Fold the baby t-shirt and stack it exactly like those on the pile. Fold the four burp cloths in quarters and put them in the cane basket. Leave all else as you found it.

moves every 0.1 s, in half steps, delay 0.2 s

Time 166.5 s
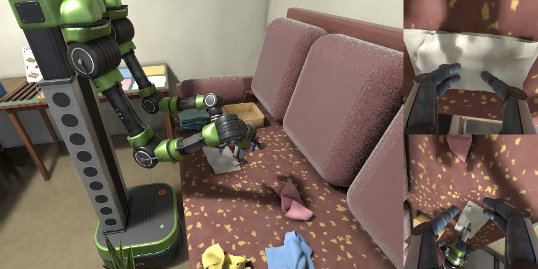C533 R537644434514594531429532437044t500469645i512530647m488530647e445635432 L511679491499600500526500403036t500527645i512474646m488474646e428635541

R500494496 L498516501
L499512503
L499508503
hold
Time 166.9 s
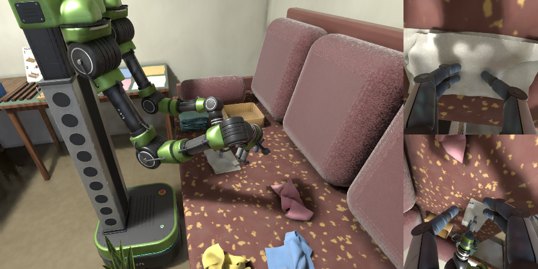C533 R538642431511593536424531443044t500469645i512530647m488530647e447634431 L511683490499600500526500403036t500527645i512474646m488474646e428635541

hold
Lt500496500i500503500m500504500
Lt500495500i500504500
Li500504500m500505500
L496502502t500495500i500504500m500505500
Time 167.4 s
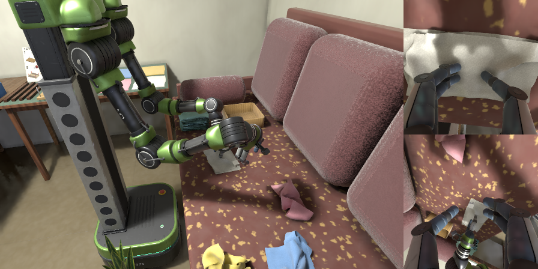C533 R538642431511593536424531443044t500469645i512530647m488530647e447634431 L511683491500600500526500403033t500525645i512476646m488475646e428635541

Lt500495500i500504500
Lt500495500i500504500m500505500
Lt500495500i500504500m500505500
Lt500495500i500504500
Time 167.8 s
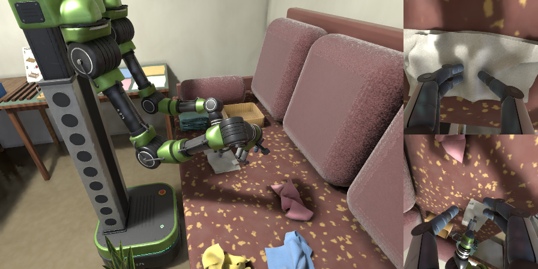C533 R538642431511593536424531443044t500469645i512530647m488530647e447634431 L511683491500600500526500403024t500521645i512480646m488480646e427635541

Lt500495500i500504500m500505500
Lt500495500i500504500m500505500
Lt500495500i500504500m500505500
Lt500495500i500504500m500505500
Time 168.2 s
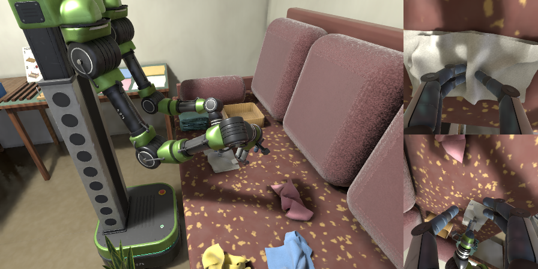C533 R538642431511593536424531443044t500469645i512530647m488530647e447634431 L511683491500600500526500403012t500514645i512485646m488485646e427635541

Lt500495500i500504500m500505500
Lt500499500i500504500m500506500
Li500505500m500506500
Li500506500m500506500
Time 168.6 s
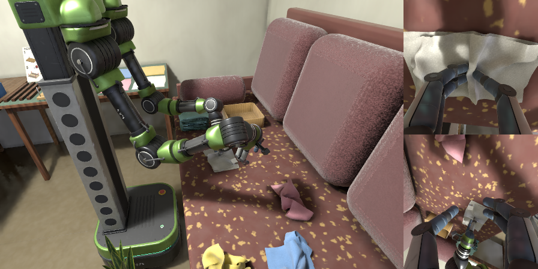C533 R538642431511593536424531443044t500469645i512530647m488530647e447634431 L511683490500600500526500403006t500511646i512488647m488489647e427635541

Li500506499m500502499
Li500507499
Li500507499
Lt500498499i500502499m500501500
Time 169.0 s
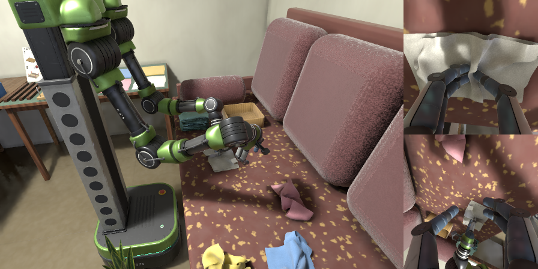C533 R538642431511593536424531443044t500469645i512530647m488530647e447634431 L511683491500600500526500403004t500512646i512491647m488492647e427635541

Lt500489495i500509496m500508497
Lt500479490i500516492m500516493
Lt500474485i500521488m500520489
L498502501t500476486i500520489
hold
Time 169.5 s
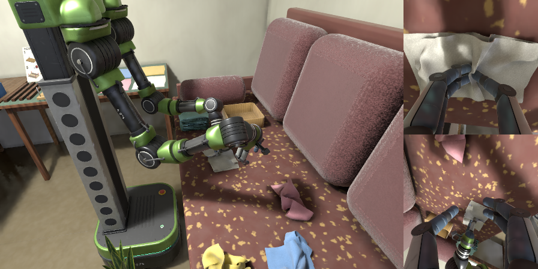C533 R538642431511593536424531443044t500469645i512530647m488530647e447634431 L511683491500600500526500403000t500509645i512494646m488494646e427635541

hold
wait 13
L496492502
L496482502
L498474501m500519490
